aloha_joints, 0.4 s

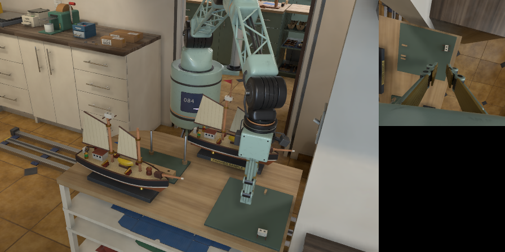R joints -17 58 63 0 60 -63, 979 297 953, -2 -1 -100, 99 -16 -2, 30. Torso joints 157. Base. Camera 1814 217 1635, -87 -12 -49, -16 99 4
[-0.304, 1.008, 1.100, -0.002, 1.052, -1.107, 0.17, 0.157, 0.000, 0.000, 0.000]

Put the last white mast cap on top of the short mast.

[-0.350, 1.105, 0.997, 0.006, 1.037, -1.073, 0.17, 0.157, 0.000, 0.000, 0.000]
